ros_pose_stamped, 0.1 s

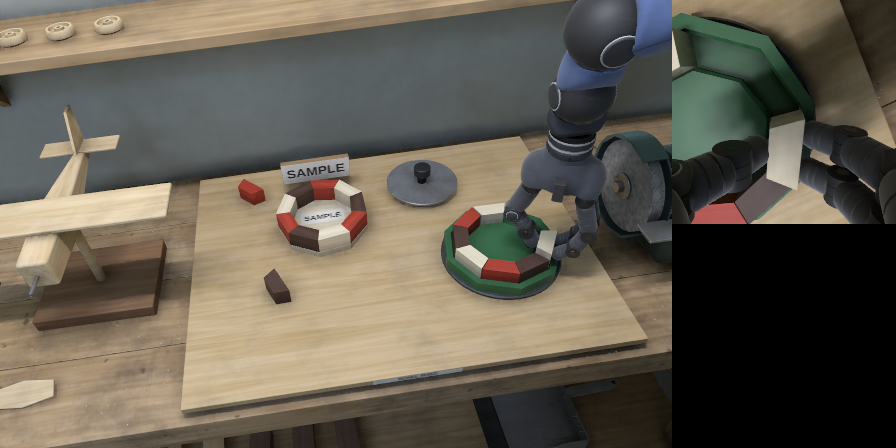R 564 -295 84, 0 -1 -100, -66 -75 1, 19, tips 0 -21 176, 15 21 177, -15 21 178. Base. Camera 60 167 737, 70 -17 -69, -31 -95 -8
pose: {position: {x: 0.5638, y: -0.2950, z: 0.0836}, orientation: {x: 0.936, y: -0.352, z: 0.002, w: 0.006}}
gripper: {position: 0.0194}
thumb: {thumb_x: 0.0000, thumb_y: -0.0211, thumb_z: 0.1761}
index: {index_x: 0.0152, index_y: 0.0211, index_z: 0.1774}
middle: {middle_x: -0.0152, middle_y: 0.0205, middle_z: 0.1778}
base: {forward: 0.0000, left: 0.0000, turn_left: 0.000}

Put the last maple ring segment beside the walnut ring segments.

pose: {position: {x: 0.5634, y: -0.2938, z: 0.0764}, orientation: {x: 0.936, y: -0.352, z: 0.003, w: 0.006}}
gripper: {position: 0.0050}
thumb: {thumb_x: 0.0000, thumb_y: -0.0121, thumb_z: 0.1730}
index: {index_x: 0.0152, index_y: 0.0134, index_z: 0.1748}
middle: {middle_x: -0.0152, middle_y: 0.0127, middle_z: 0.1753}
